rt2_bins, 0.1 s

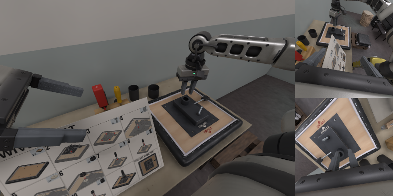R 387 -396 942, -1 0 -100, 38 93 -1, 26. L 308 5 1106, -6 -81 -58, -100 7 0, 110. Base. Head -29 41. Camera 113 -41 1266, 66 -36 -66, -48 -88 0

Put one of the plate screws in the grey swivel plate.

0 131 140 133 128 130 101 196 128 128 128 128 128 128 0 128 128 128 128 128
